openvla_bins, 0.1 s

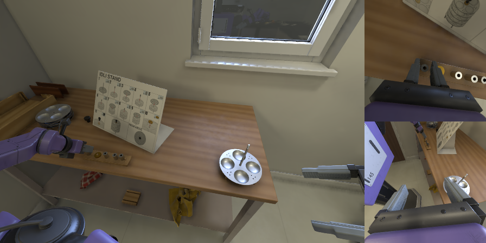R 267 153 311, -76 20 62, 32 -71 63, 94. L -427 123 687, 6 29 96, 99 8 -9, 29. Base. Head 27 41. Camera 1411, 0 -75 -66

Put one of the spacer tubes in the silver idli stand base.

128 128 128 128 128 128 255 128 129 129 128 128 128 77 128 128 128 128 128
